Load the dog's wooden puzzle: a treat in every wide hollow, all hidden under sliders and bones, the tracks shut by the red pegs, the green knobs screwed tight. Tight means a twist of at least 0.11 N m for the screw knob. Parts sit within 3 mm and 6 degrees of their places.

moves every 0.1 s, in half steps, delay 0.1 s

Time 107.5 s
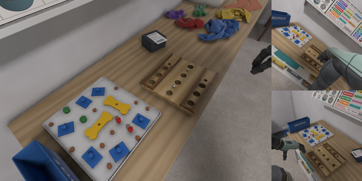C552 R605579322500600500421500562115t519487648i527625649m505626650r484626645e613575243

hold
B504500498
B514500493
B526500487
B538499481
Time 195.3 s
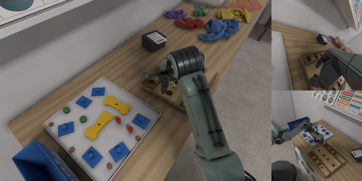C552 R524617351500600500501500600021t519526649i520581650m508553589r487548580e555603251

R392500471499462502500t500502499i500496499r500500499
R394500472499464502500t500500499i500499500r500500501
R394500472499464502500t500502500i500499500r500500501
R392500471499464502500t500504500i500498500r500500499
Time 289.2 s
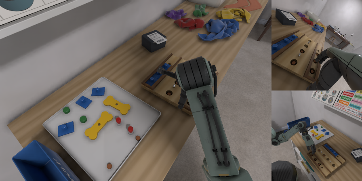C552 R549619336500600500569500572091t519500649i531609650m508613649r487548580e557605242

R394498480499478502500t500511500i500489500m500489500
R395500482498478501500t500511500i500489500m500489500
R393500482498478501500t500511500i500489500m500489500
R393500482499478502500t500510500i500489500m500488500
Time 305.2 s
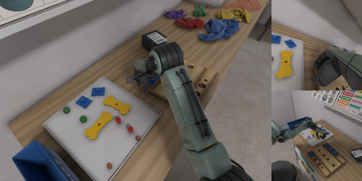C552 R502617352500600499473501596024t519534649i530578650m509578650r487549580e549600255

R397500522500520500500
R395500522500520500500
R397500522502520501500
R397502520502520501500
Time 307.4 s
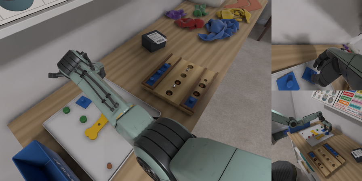C552 R449629364500600500505500600024t519534649i530578650m509578650r487549580e512573272

R500520500
R500508500
hold
hold
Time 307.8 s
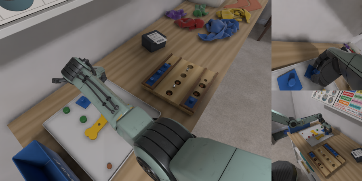C552 R449634364500600500505500600024t519534649i530578650m509578650r487549580e512573272

Rt500505500i500496500m500496500
Rt500506500i500495500m500495500
Rt500506500i500494500m500495500
Rt500506500i500494500m500495500
Rt500505500i500494500m500495500
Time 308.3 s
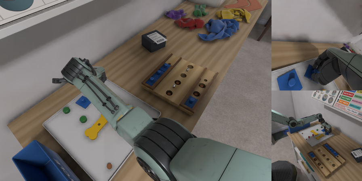C552 R449634364500600500505500600015t519539649i530573650m509574650r487549580e512573272

Rt500501500i500494500m500494500
Rt500504499i500498499m499498499
Rt501509497i500498498m499498498r500500498
Rt501512496i499498498m499498498r500500496
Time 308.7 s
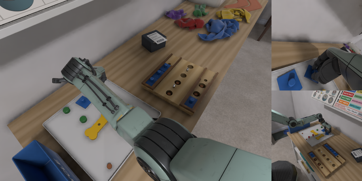C552 R449634364500600500505500600010t519540650i531568651m509570651r487549580e512573272

hold
Ri499495499m500495498r500500496
R500490500m500494498r500500497
R500474500t501508498r500500497
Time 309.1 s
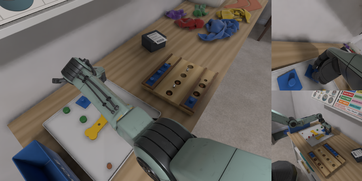C552 R449634364500600500505500600009t519543648i531570650m508572650r487549576e512573272

R508450502r500501497
R520424503
R544420505500498500500t501510497r500501497
R575440507500494500500
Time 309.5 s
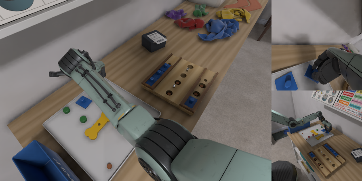C552 R451624364500600500505500600009t519542649i531569650m508571650r487549572e514575272

R594464511500488500500m500496498r500501497
R606480514500482500500
R610490513500480500500
R610498513500480500500m500495498r500501499
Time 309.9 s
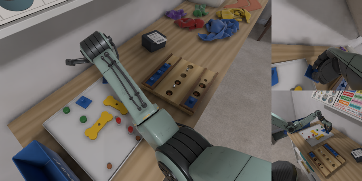C552 R470614366499600502496498600008t519542649i531569650m508571650r487550569e526584270

R612500513502480499500
R610502513502480499500
R610502513502480501500
R610500515502480501500
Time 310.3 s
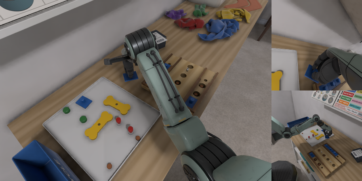C552 R494614369499600503481497598008t519542649i531569650m508571650r487551568e541591268

R610500513502480501500
R608500512502480501500
R610500513502480501500
R610502513499480502500
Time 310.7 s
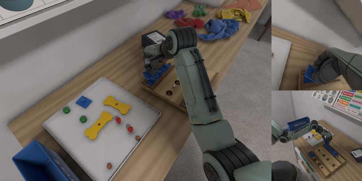C552 R518614372498600505466494594008t519542649i531569650m508571650r487551568e554595267

R610502513499480502500
R610500515502480501500
R610500515502480501500
R608500512502480501500
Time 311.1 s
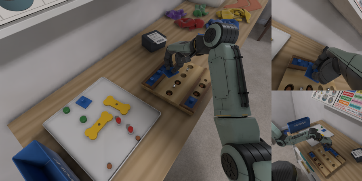C552 R543614375496600506451493587008t519542649i531569650m508571650r487551568e566595269

R608500512501480502500
R608502512501480502500
R610504515502482501500
R608510512500482500500
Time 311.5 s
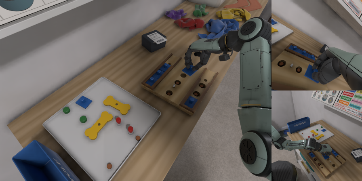C552 R567614377493600507438491578008t520542649i531569650m508571650r487551568e578591274

R598516512500484500500t500509498i499495498
R582522509500490500500
R558526507500496500500
R532524504
